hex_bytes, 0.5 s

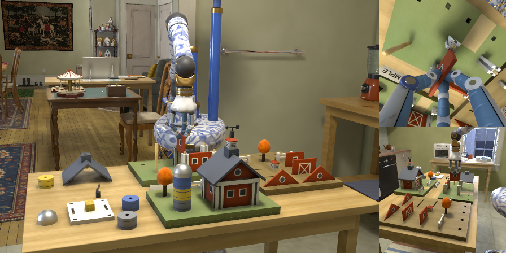R -21 353 1505, -3 100 0, 93 2 35, 3, tips 0 -11 148, 6 6 148, -6 6 147. Base. Camera 488, 0 21 98, 100 -2 0

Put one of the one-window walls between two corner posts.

7F380AADD800800800FFF80075C85D88688784A76388786C800800800
